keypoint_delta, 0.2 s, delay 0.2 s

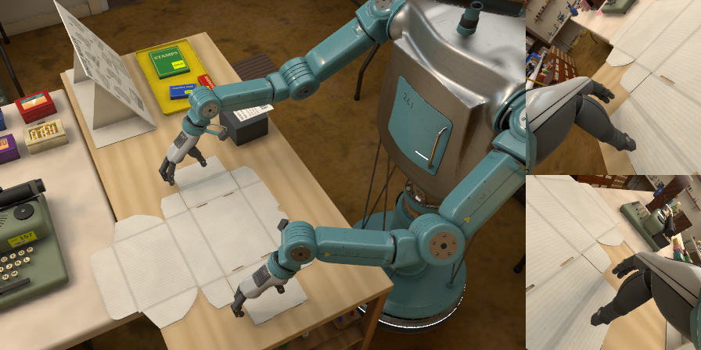R -218 1095 948, 8 99 6, -84 10 -53, 89, tips 15 -5 125, 21 99 125, 4 99 125. L -13 1097 560, 9 99 4, 91 -10 41, 90, tips 15 6 124, 21 -99 125, 4 -100 125. Base. Camera 1899, 0 76 65, 100 1 0

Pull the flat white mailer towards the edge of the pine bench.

R503520501502499503495499499t500500500i500500500m500500500 L502519501505500502497501498t500500500i500500500m500500500 B500500500
